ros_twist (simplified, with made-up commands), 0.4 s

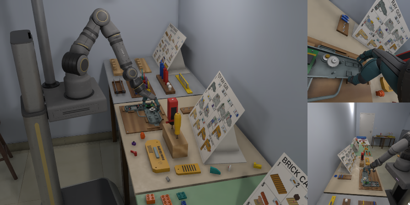R 411 -72 65, 0 0 -100, 75 -66 -1, 55, tips 12 8 104, 20 76 106, 5 76 105. Base. Camera -127 -1506 901, 32 83 -46, 93 -37 -1

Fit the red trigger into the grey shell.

twist: {linear: {x: -0.092, y: -0.144, z: 0.001}, angular: {x: 0.00, y: 0.01, z: -0.99}}
gripper: {position: 0.025}
thumb: {thumb_x: 0.000, thumb_y: 0.017, thumb_z: 0.000}
index: {index_x: 0.000, index_y: -0.035, index_z: 0.000}
middle: {middle_x: 0.000, middle_y: -0.030, middle_z: 0.000}
cmd_vel: {linear: {x: 0.000, y: 0.000}, angular: {z: 0.000}}
